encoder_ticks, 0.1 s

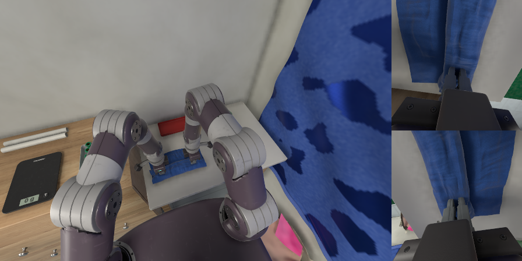R joints -6 37 35 96 0 12 -83, 404 -153 39, 0 0 -100, 100 -2 0, 9. L joints -27 46 22 97 -1 14 -64, 402 16 39, 2 -1 -100, -100 3 -2, 9. Torso joints 733. Base. Head -20 52. Camera 12 -26 825, 58 -21 -79, -34 -94 0
1979,2468,2452,3140,2044,2182,1109,9,1742,2576,2294,3150,2040,2208,1319,9,733,0,0,2048,1820,2640

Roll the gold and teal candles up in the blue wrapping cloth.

1976,2458,2464,3159,2042,2165,1113,9,1733,2568,2305,3168,2042,2190,1325,10,732,0,0,2048,1820,2640
